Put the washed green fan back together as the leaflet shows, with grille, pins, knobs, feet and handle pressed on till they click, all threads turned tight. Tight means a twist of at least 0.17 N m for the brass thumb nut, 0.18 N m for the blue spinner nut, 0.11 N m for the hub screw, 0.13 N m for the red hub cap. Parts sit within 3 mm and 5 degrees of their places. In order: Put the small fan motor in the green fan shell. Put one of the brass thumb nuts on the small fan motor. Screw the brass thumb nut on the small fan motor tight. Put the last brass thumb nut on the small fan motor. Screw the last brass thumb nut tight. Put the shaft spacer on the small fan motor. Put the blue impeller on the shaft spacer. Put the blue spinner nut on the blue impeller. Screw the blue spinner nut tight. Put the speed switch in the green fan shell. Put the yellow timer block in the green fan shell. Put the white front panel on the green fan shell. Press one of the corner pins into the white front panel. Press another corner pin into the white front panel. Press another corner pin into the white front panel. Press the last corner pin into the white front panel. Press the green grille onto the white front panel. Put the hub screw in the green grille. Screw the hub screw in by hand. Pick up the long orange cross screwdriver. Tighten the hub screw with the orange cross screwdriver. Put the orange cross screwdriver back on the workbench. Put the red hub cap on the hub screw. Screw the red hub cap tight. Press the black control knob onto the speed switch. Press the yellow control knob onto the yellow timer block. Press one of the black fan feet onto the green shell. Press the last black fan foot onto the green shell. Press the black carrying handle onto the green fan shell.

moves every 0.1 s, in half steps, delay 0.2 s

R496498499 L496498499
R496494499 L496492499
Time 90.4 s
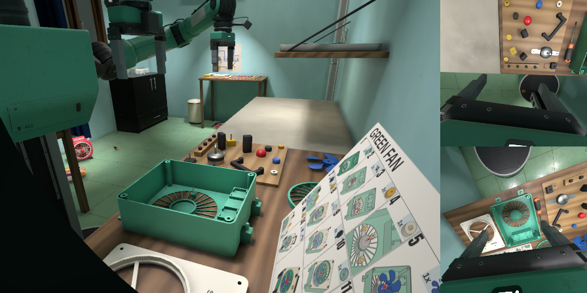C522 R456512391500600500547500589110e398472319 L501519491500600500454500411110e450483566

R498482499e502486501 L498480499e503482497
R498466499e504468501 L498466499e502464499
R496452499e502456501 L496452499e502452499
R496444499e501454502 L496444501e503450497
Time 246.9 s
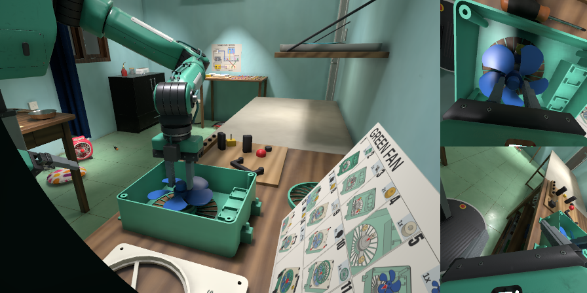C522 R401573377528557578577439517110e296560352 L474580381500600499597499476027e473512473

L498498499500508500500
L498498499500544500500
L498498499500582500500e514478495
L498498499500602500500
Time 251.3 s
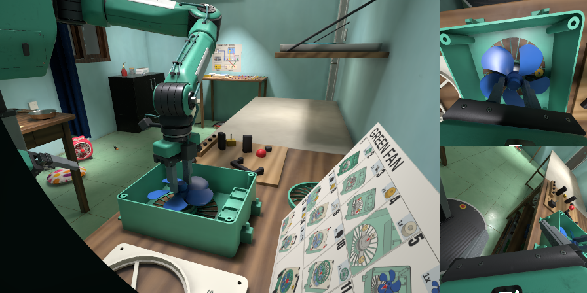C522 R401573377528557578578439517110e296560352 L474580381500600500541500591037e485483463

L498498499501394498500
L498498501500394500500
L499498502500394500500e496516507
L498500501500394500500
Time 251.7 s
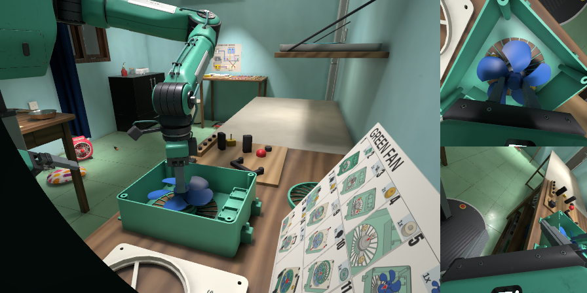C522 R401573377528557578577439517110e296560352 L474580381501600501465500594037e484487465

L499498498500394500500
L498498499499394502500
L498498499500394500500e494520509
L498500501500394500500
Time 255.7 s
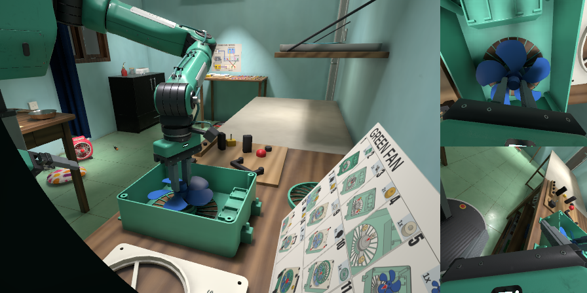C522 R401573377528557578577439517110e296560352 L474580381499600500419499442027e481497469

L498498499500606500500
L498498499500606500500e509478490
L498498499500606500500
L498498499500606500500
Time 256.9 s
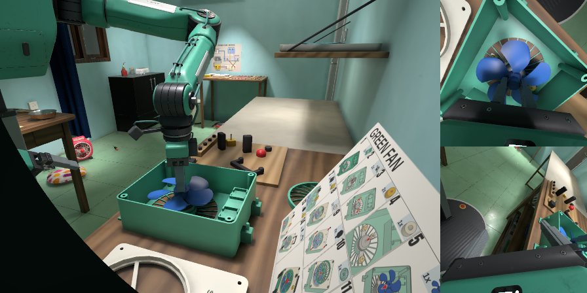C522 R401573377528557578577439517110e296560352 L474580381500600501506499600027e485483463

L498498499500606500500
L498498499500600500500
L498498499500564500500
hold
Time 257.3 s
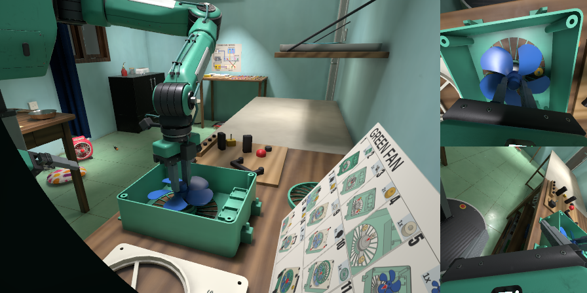C522 R401573377528557578578439517110e296560352 L474580381500600500575500566027e486479461

hold
hold
L498498499500500500510
hold
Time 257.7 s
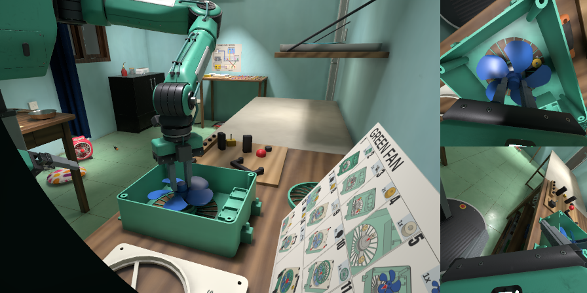C522 R401573377528557578577439517110e296560352 L474580381500600500586500551027e486479461

hold
hold
L498498499500476500500
L498498499500434500500e499506504
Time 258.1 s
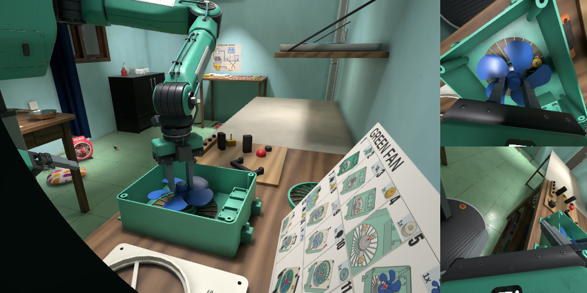C522 R401573377528557578577439517110e296560352 L474580381500600500586500551037e486479461

L498500501500406500500
L498500501500396500500
L498500501500394500500
L498498499500394500500e496518507
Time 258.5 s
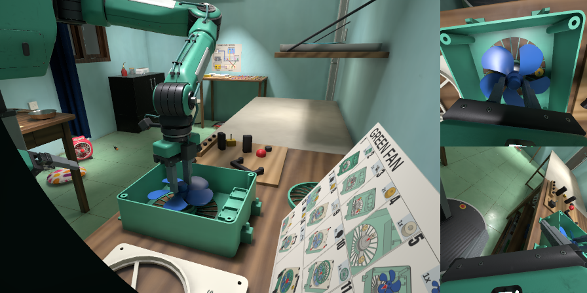C522 R401573377528557578577439517110e296560352 L474580381500600500542500591037e485482463

L498498499500394500500
L498498499500392500500
L498498501500394500500
L498498501500394500500e497514505
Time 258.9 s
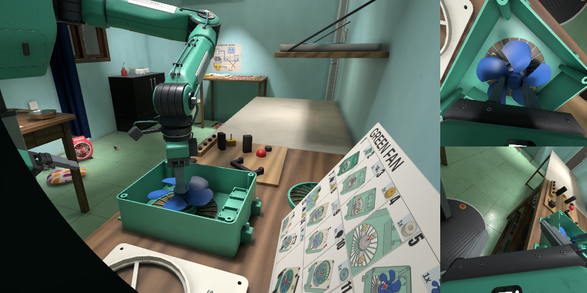C522 R401573377528557578577439517110e296560352 L474580381500600500465500594037e484486465

L498498499500394500500
L498498499500394500500
L498498501500394500500
L498498499500394500500
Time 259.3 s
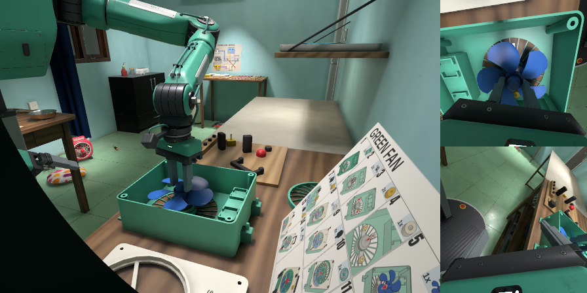C522 R401573377528557578578439517110e296560352 L474580381500600500409500541037e483490467

L498500499500394500500e493522504
L498500499499394502500
L498498499499394502500e494516507
L498498501500394500500
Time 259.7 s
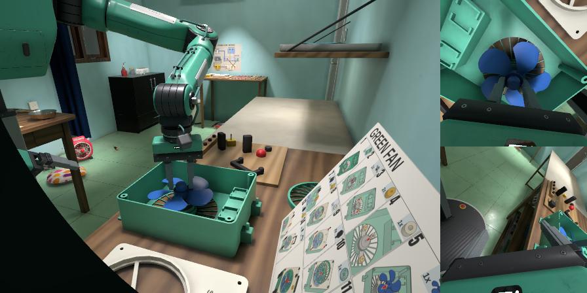C522 R401573377528557578577439517110e296560352 L474580381499600500406500465037e481495469

L498496499500394500500
L498498499500394500500
L498500499500394500500e490522506
L498500499500394500500
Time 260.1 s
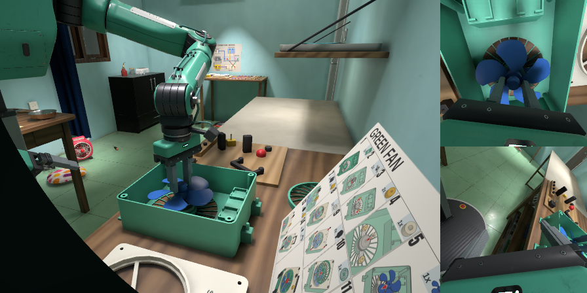C522 R401573377528557578577439517110e296560352 L474580381499600500459500409037e479500470

L498498501500394500500
L498498501500394500500e490522506
L498498499500394500500
L498498499500394500500
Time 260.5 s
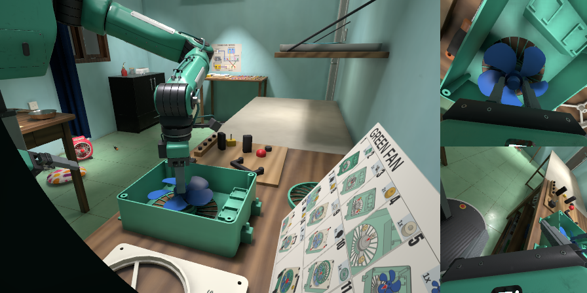C522 R401573377528557578577439517110e296560352 L474580381500600500535500406037e477505472

L498500499500394500500e486526505
L498498499500394500500
L498498499500418500500
L498498501500458500500
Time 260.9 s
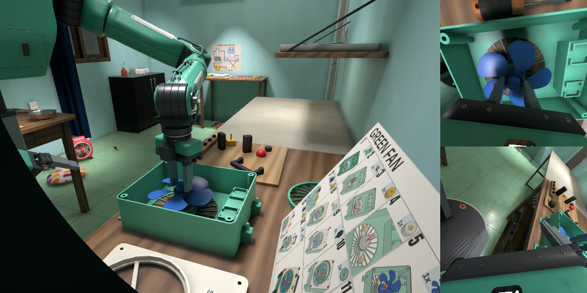C522 R401573377528557578577439517110e296560352 L474580381500600500591500458037e474510473

hold
L498498499
L498500499501502498463
hold
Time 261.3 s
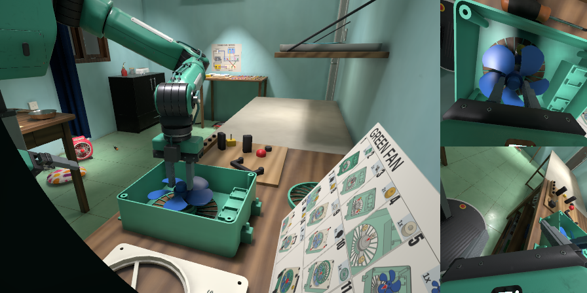C522 R401573377528557578577439517110e296560352 L474580381500600500597500476037e473512473

hold
hold
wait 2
L498498499500544500500e509484498
L498498499500588500500
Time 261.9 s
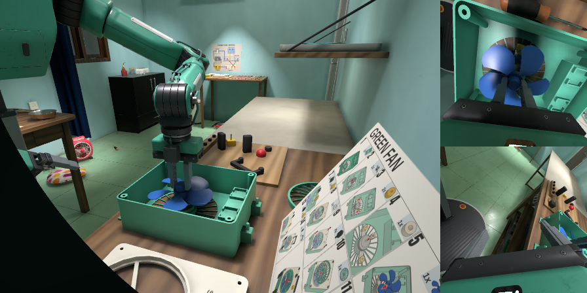C522 R401573377528557578577439517110e296560352 L474580381500600500597500475026e473512473

L498498499500606500500
L498498499500608500500e516472494
L498498499500610500500
L498498499500610500500
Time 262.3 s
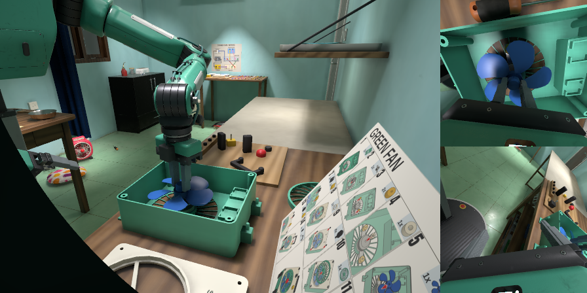C522 R401573377528557578578439517110e296560352 L474580381500600500557500418026e476507472

L498498499500608500500e512474493
L498498499500604500500
L498498499500578500500
L498498499500552500500
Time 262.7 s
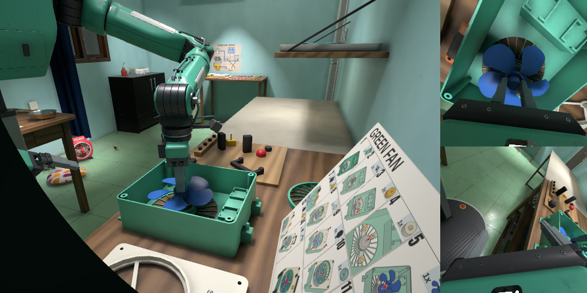C522 R401573377528557578577439517110e296560352 L474580381499600500491500400026e479501471

L498498499500540500500
L498498499501536498500e506486493
L498498499501536498500
L498498499500536500500
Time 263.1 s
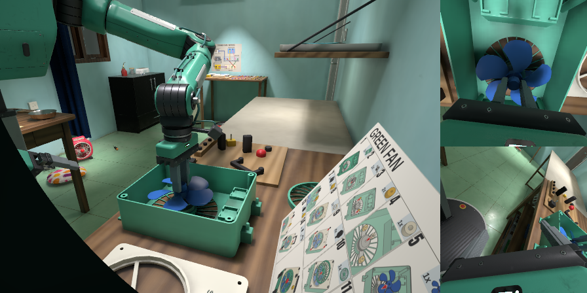C522 R401573377528557578577439517110e296560352 L474580381499600500453499412026e480499470

L498498499500534500500
L498498499500532500500
L498498499500524500500
L498498499501516498500
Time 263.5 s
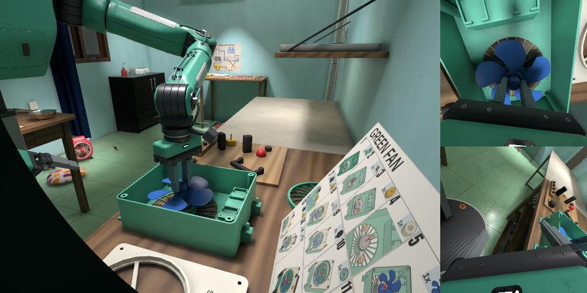C522 R401573377528557578577439517110e296560352 L474580381499600500432499427026e480498470

L498498499501512498500
L498498499501510498500
L498498499500510500500
L498498499500512500500
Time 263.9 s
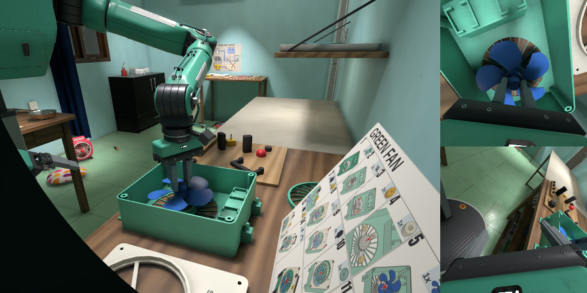C522 R401573377528557578578439517110e296560352 L474580381499600500423499436026e481497469

L498498499500512500500
L498498499501512498500
L498498499501512498500
L498498499500496500500
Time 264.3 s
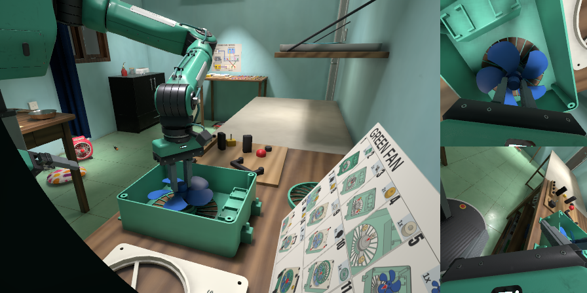C522 R401573377528557578578439517110e296560352 L474580381499600500418499443026e481497469

hold
hold
hold
hold
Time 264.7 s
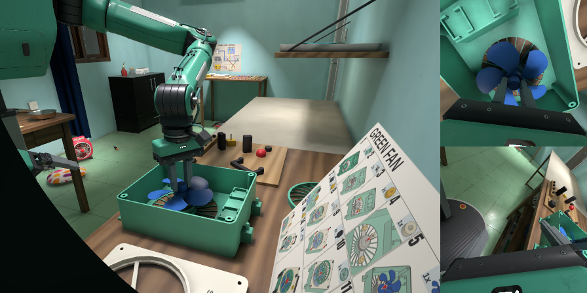C522 R401573377528557578577439517110e296560352 L474580381499600500419499442026e481497469

L498498499500506500500
L498498499500514500500
L498498499500516500500
L498498499500516500500
hold
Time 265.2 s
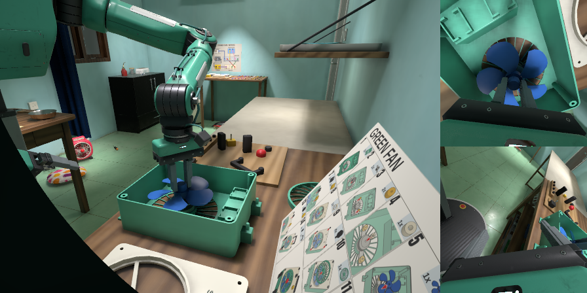C522 R401573377528557578577439517110e296560352 L474580381499600500415499447026e481497469

hold
L498498499500502500500
hold
hold
L498498499500510500500
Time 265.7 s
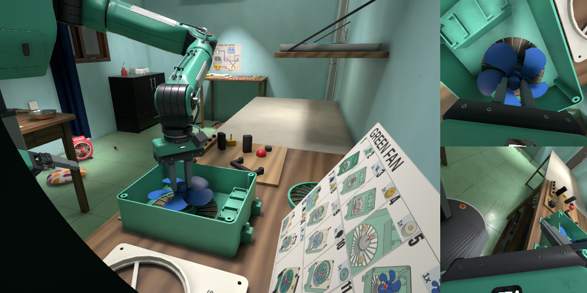C522 R401573377528557578577439517110e296560352 L474580381499600500413499451026e481497469

L498498499500518500500
L498498499500520500500
L498498499500520500500
hold
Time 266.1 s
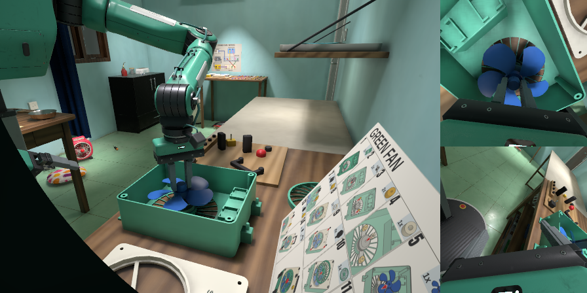C522 R401573377528557578577439517110e296560352 L474580381499600500409499460026e481496469

hold
hold
L498498499498502499511
hold
hold
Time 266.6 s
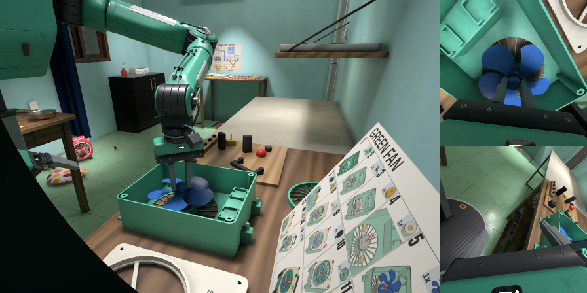C522 R401573377528557578577439517110e296560352 L474580381499600500407499464026e481496469

hold
L498488501
L497470503
L497454520500504500515
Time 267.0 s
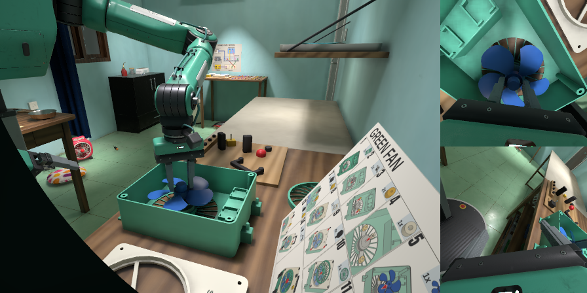C522 R401573377528557578578439517110e296560352 L474580381499600499406499465037e481496469

L497450551500508500500e501462550
L495462581500518500500
L494486600501526498500
L495504606502532499500
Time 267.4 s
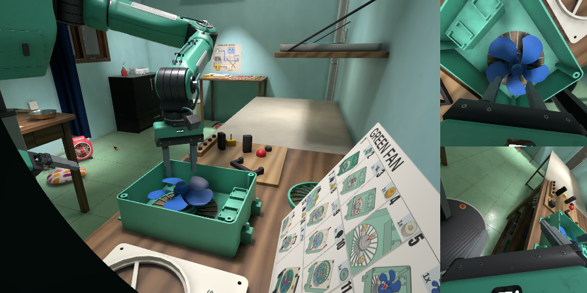C522 R401573377528556578577439517110e296560352 L474571391499600499404499471052e481489480

L495510606502534501500
L495508606500534500500
L495508606500534500500
L495510606501534498500e453470585
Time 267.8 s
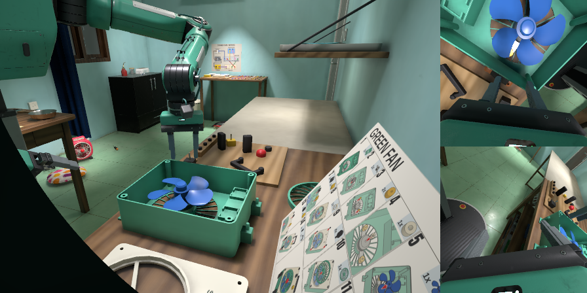C522 R401573377528557578578439517110e296560352 L473572414500600499400500496052e473485501

L495512606501534498500
L495518590500528500500
L496528561502518501500
L498526532502510499500
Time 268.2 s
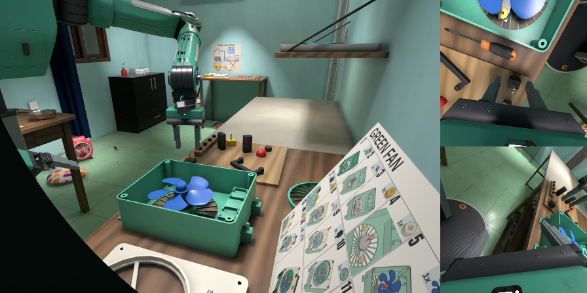C522 R401573377528557578577439517110e296560352 L472575436500600499402500519052e463479518

L498514514
L497504503500500500500
L498498499
hold
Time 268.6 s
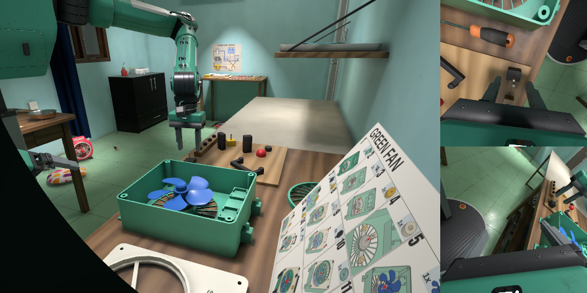C522 R401573377528557578578439517110e296560352 L472579440500600500403500524052e461479521

hold
hold
L498510499
L496526501
L496542501500502500500
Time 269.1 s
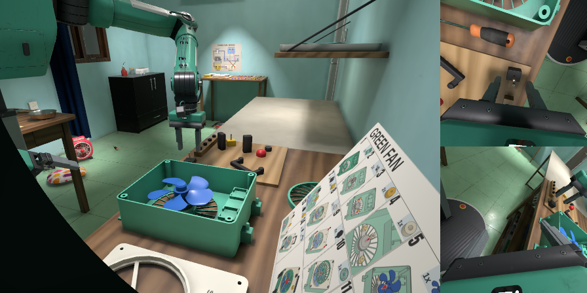C522 R401573377528557578577439517110e296560352 L472580440500600500403500523052e461479520

L498548499
L498542499
L498528499
L498512499
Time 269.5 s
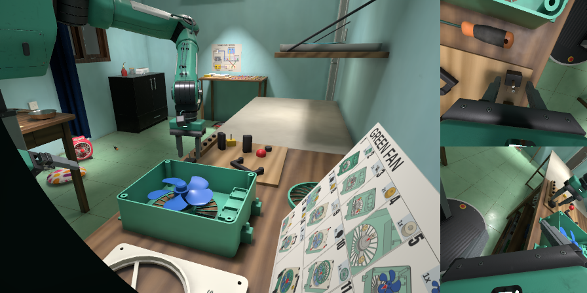C522 R401573377528557578578439517110e296560352 L472589440500600500403500524052e463484517

hold
hold
L498498499500500500460
L498498499500500500460
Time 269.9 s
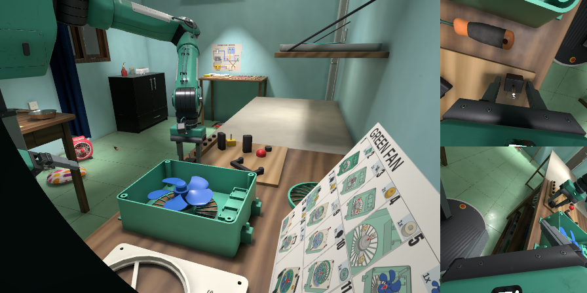C522 R401573377528557578577439517110e296560352 L472591441500600500403500524052e463484517

L498498499500500500460
L496498499501500498490
L496498499501500498490
L498498499500500500490
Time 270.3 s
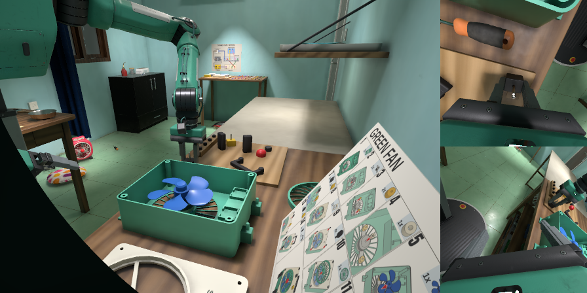C522 R401573377528557578578439517110e296560352 L472591441500600500403500524035e463484517

hold
hold
hold
hold
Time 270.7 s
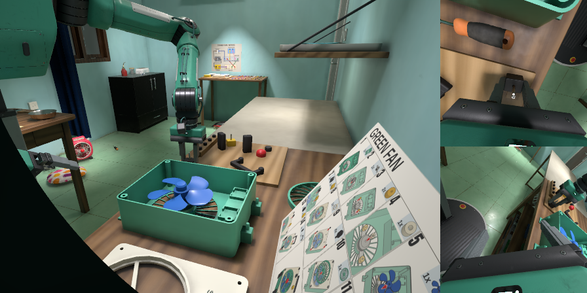C522 R401573377528557578578439517110e296560352 L472591441500600500403500524035e463484517

hold
L496478499
L498452499
L501424498e490466520
L503406490500498500500e490464520
L518414465500488500500e509474496
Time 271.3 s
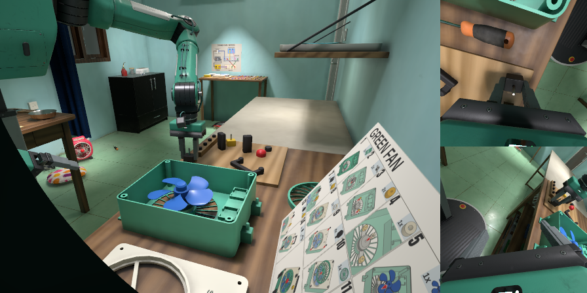C522 R401573377528557578578439517110e296560352 L472583440500600500403500524035e461480520

L535436439500472500500
L549468418502452501500
L556492407500438500500
L557502403500432500500
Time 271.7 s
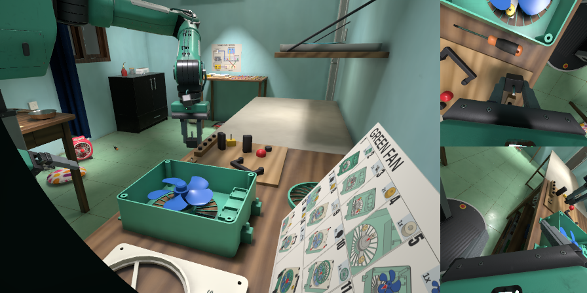C522 R401573377528557578578439517110e296560352 L480569427500600500400500498035e467478514

L556502405500430500500
L554502405498428499500e541522409
L554502407498428499500e534522410
L556502405499430498500e531520407
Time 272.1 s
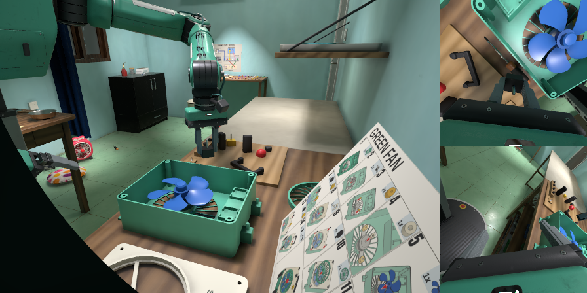C522 R401573377528557578578439517110e296560352 L492570409499600500411500454035e477484495

L556504405501430498500
L556508405500430500500
L552514412498434499500
L537528439499452498500
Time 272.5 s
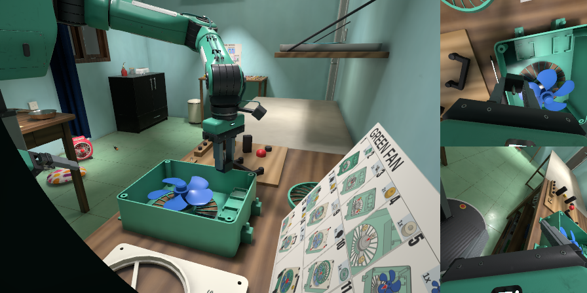C522 R401573377528557578578439517110e296560352 L504572389499600501446500416035e482489474

L519538468501476498500
L505528489499492498500
L501512498
hold
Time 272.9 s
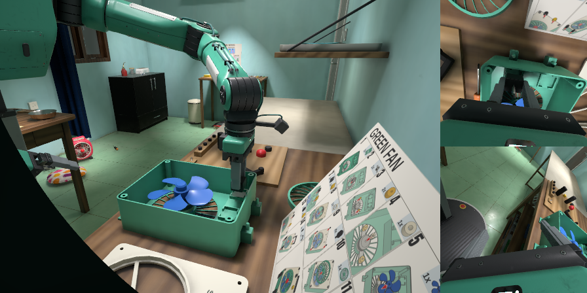C522 R401573377528557578578439517110e296560352 L510579380500600500467500405035e483494464

L498498499
hold
hold
hold
L498500499502500501500
